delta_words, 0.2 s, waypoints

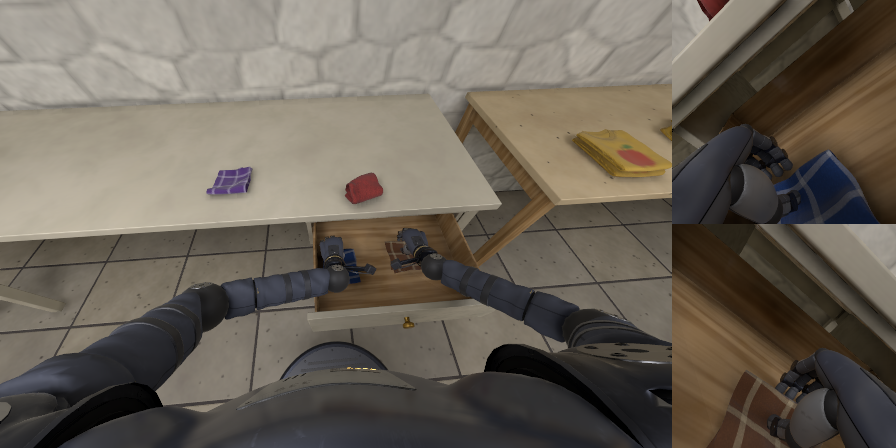R 247 732 421, -3 95 32, -9 -32 94, 25, tips 15 27 124, 21 67 125, 4 67 125, -13 67 122, -27 70 109. L 2 732 390, -2 95 32, 9 32 -94, 24, tips 15 -27 124, 21 -66 125, 4 -67 125, -13 -67 121, -28 -69 109. Base. Head -5 55. Camera 1354, 0 82 57, 100 0 0

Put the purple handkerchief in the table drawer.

R left 1 up 4 away 10 tipaway 1 open 5t500497500i500501500m500503500r500503500l500503500 L left 1 up 4 away 10 tipaway 1 tipleft 1 open 6t500502500i500498500m500498500r500497500l500497500
